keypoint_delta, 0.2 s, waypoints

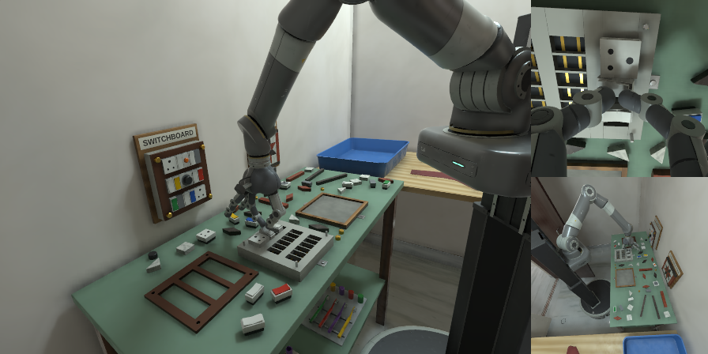R -32 389 715, 0 100 0, -79 0 62, 2, tips 0 -17 174, 30 121 160, 0 9 174, -30 120 162. Base. Camera 1291, -2 33 94, 100 8 0

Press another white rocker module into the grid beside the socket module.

R501502500496500502503500496t500504499i500495503m500495499r500500500 B500500500
